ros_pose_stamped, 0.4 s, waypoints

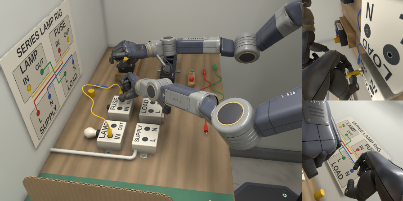R 738 -217 144, 83 20 -52, 32 59 74, 15, tips 17 26 106, 17 68 108, 6 43 75, -10 40 66, -21 39 59. L 702 -138 66, 84 0 -54, 0 100 0, 2, tips 18 -34 106, 18 -57 108, 7 -45 63, -10 -43 56, -22 -42 51. Base. Camera 467 650 698, 11 -77 -63, -99 -14 -1
right_pose: {position: {x: 0.7377, y: -0.2171, z: 0.1437}, orientation: {x: 0.346, y: 0.800, z: 0.294, w: 0.392}}
right_gripper: {position: 0.0151}
right_thumb: {thumb_x: 0.0173, thumb_y: 0.0257, thumb_z: 0.1062}
right_index: {index_x: 0.0171, index_y: 0.0682, index_z: 0.1077}
right_middle: {middle_x: 0.0062, middle_y: 0.0433, middle_z: 0.0746}
right_ring: {ring_x: -0.0097, ring_y: 0.0404, ring_z: 0.0660}
right_little: {little_x: -0.0212, little_y: 0.0394, little_z: 0.0594}
left_pose: {position: {x: 0.7017, y: -0.1379, z: 0.0663}, orientation: {x: 0.001, y: 0.876, z: -0.002, w: 0.482}}
left_gripper: {position: 0.0015}
left_thumb: {thumb_x: 0.0184, thumb_y: -0.0344, thumb_z: 0.1060}
left_index: {index_x: 0.0184, index_y: -0.0566, index_z: 0.1083}
left_middle: {middle_x: 0.0067, middle_y: -0.0452, middle_z: 0.0627}
left_ring: {ring_x: -0.0104, ring_y: -0.0432, ring_z: 0.0556}
left_little: {little_x: -0.0219, little_y: -0.0419, little_z: 0.0508}
base: {forward: 0.0000, left: 0.0000, turn_left: 0.000}

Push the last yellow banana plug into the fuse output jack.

right_pose: {position: {x: 0.7379, y: -0.2167, z: 0.1437}, orientation: {x: 0.346, y: 0.800, z: 0.294, w: 0.392}}
right_gripper: {position: 0.0162}
right_thumb: {thumb_x: 0.0175, thumb_y: 0.0255, thumb_z: 0.1068}
right_index: {index_x: 0.0173, index_y: 0.0686, index_z: 0.1075}
right_middle: {middle_x: 0.0062, middle_y: 0.0437, middle_z: 0.0741}
right_ring: {ring_x: -0.0098, ring_y: 0.0405, ring_z: 0.0658}
right_little: {little_x: -0.0209, little_y: 0.0393, little_z: 0.0594}
left_pose: {position: {x: 0.6997, y: -0.1381, z: 0.0623}, orientation: {x: 0.002, y: 0.877, z: -0.002, w: 0.481}}
left_gripper: {position: 0.0005}
left_thumb: {thumb_x: 0.0214, thumb_y: -0.0594, thumb_z: 0.0890}
left_index: {index_x: 0.0244, index_y: -0.0326, index_z: 0.0893}
left_middle: {middle_x: 0.0068, middle_y: -0.0444, middle_z: 0.0632}
left_ring: {ring_x: -0.0101, ring_y: -0.0427, ring_z: 0.0556}
left_little: {little_x: -0.0215, little_y: -0.0418, little_z: 0.0508}
base: {forward: -0.0001, left: 0.0000, turn_left: 0.001}
